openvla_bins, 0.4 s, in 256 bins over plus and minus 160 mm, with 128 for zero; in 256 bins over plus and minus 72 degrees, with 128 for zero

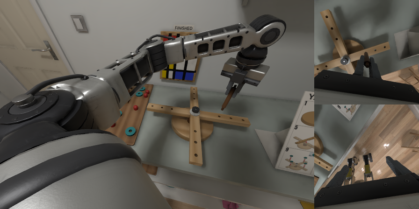R 361 160 129, 0 75 66, 65 50 -57, 110. L 291 -46 434, 12 66 75, 71 47 -52, 15. Base. Head 49 41. Camera 474, 0 -75 -66

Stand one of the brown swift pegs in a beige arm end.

128 128 128 128 128 128 255 152 149 120 128 129 128 0 128 128 128 128 128
